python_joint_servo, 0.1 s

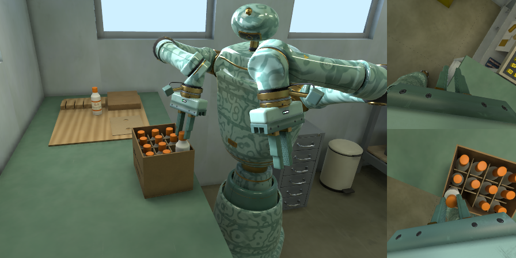R joints 118 -6 -93 81 -116 100 -140, 479 117 205, 23 7 -97, 28 -96 0, 25. L joints 156 65 -130 97 146 -138 164, 457 487 294, -1 35 -94, 100 0 -1, 16. Torso joints 260. Base. Camera 919 825 617, -51 -75 -43, -84 55 4
right.servo_j([2.066, -0.097, -1.628, 1.415, -2.024, 1.746, -2.446])
right.gripper.move(0.025)
left.servo_j([2.718, 1.127, -2.265, 1.688, 2.540, -2.406, 2.859])
left.gripper.move(0.016)
torso.move(0.260)
base.move(0.000, 0.000, 0.000)

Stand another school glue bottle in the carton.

right.servo_j([2.006, -0.094, -1.661, 1.443, -2.061, 1.695, -2.397])
right.gripper.move(0.015)
left.servo_j([2.724, 1.126, -2.267, 1.688, 2.544, -2.410, 2.861])
